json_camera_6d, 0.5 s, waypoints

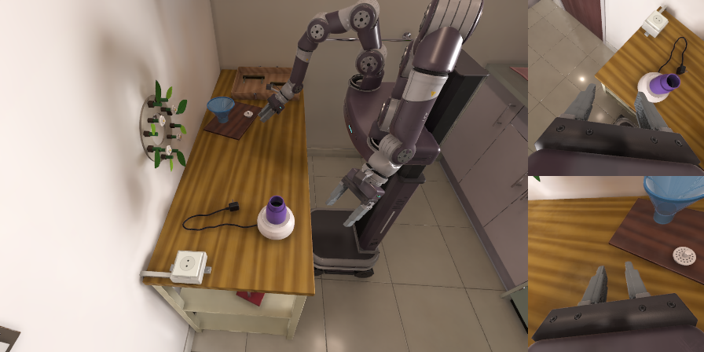R -9 -299 1324, -70 60 39, -24 -71 66, 34. L 214 101 736, -50 75 43, -46 -65 60, 70. Base. Camera 897, -1 -66 -75
{"right": {"position": [-0.009, -0.299, 1.324], "rotation": [-0.671, -0.369, -0.644, -0.244, -0.710, 0.661], "gripper": 0.034}, "left": {"position": [0.214, 0.101, 0.736], "rotation": [-0.736, -0.100, -0.670, -0.460, -0.653, 0.602], "gripper": 0.070}, "base": [0.000, 0.000, 0.000]}

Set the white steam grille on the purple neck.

{"right": {"position": [-0.050, -0.399, 1.436], "rotation": [-0.720, -0.485, -0.497, 0.052, -0.751, 0.658], "gripper": 0.034}, "left": {"position": [0.214, 0.100, 0.736], "rotation": [-0.735, -0.099, -0.670, -0.460, -0.653, 0.601], "gripper": 0.070}, "base": [0.000, 0.000, 0.000]}
